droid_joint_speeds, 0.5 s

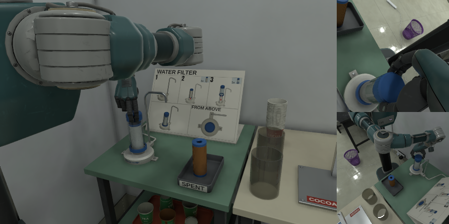R joints 83 -6 -96 76 104 -107 -140, 407 135 175, 7 8 -99, -71 -69 -11, 50, tips 14 12 124, 24 77 125, 7 79 125, -10 43 56, -22 42 51. Torso joints 723. Camera -128 -504 499, 70 62 -37, 64 -76 -7

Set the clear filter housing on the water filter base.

[-0.11, 0.39, 0.17, 0.23, 0.19, 0.74, 1.71, 0.63, 0.003, 0.000, 0.000, 0.000, 0.000, 0.000, 0.000, 0.000, 0.000, 0.000, 0.000, 0.000, 0.000, 0.000, 0.000, -0.001]
